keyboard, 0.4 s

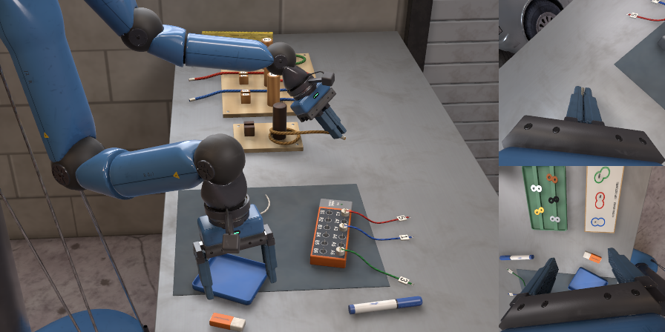R -21 773 875, 12 99 -7, -96 10 -26, 94. L 204 839 1474, 62 77 -17, -64 37 -67, 6. Base. Camera 1769, 0 54 84, 100 1 0

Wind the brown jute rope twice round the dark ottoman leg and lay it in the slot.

L> d10 w96 k8 q20 l1 x6
